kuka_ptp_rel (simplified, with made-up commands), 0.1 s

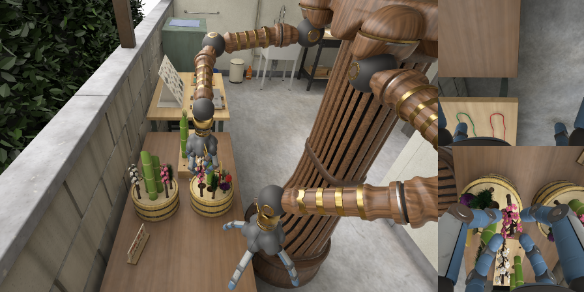R joints 5 83 -105 90 81 -75 125, 603 159 299, 3 0 -100, 78 -62 2, 47, tips 0 -33 179, 33 0 179, 0 33 179, -33 0 179. L joints 88 92 -127 120 71 -57 80, 429 518 227, 0 -1 -100, -73 -69 0, 195, tips 0 136 159, 138 0 162, 0 -138 162, -138 0 162. Torso joints 499. Base. Camera 633 910 1004, -11 -78 -62, -99 10 5

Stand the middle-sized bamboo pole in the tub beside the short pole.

R: PTP_REL {A1 0.00, A2 0.05, A3 0.09, A4 0.01, A5 0.05, A6 -0.09, A7 -0.01}
R: GRIP(47.2)
